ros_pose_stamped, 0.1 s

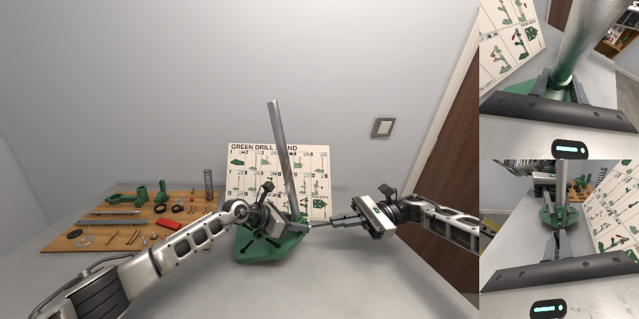R 485 -323 105, 14 95 -27, 96 -7 26, 4. L 502 -215 94, 15 -91 -39, -98 -20 9, 38. Base. Head -5 21. Camera 133 -8 448, 93 -8 -36, -8 -100 0
right_pose: {position: {x: 0.4852, y: -0.3233, z: 0.1046}, orientation: {x: -0.527, y: -0.599, z: -0.506, w: 0.327}}
right_gripper: {position: 0.0044}
left_pose: {position: {x: 0.5020, y: -0.2153, z: 0.0943}, orientation: {x: 0.661, y: -0.506, z: 0.404, w: 0.379}}
left_gripper: {position: 0.0376}
base: {forward: 0.0000, left: 0.0000, turn_left: 0.000}
head: {pan: -0.083, tilt: 0.365}

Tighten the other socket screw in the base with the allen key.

right_pose: {position: {x: 0.4833, y: -0.3231, z: 0.1047}, orientation: {x: -0.409, y: -0.687, z: -0.555, w: 0.230}}
right_gripper: {position: 0.0004}
left_pose: {position: {x: 0.5017, y: -0.2148, z: 0.0969}, orientation: {x: 0.659, y: -0.505, z: 0.408, w: 0.380}}
left_gripper: {position: 0.0008}
head: {pan: -0.082, tilt: 0.365}
